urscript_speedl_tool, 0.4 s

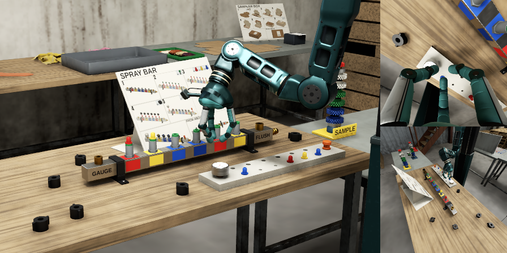R 74 521 1664, 0 100 0, 71 0 70, 23, tips 0 -20 152, 18 10 152, -17 10 152. Base. Camera 647, 0 28 96, 100 0 0

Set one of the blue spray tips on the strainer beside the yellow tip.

speedl(in_tool([-0.149, 0.073, 0.107, 0.00, 0.00, -0.18]), a=5)
rq_move(215)
set_thumb([0.000, 0.000, 0.000])
set_index([0.000, 0.000, 0.000])
set_middle([0.000, 0.000, 0.000])
set_base([0.000, 0.000, 0.000])
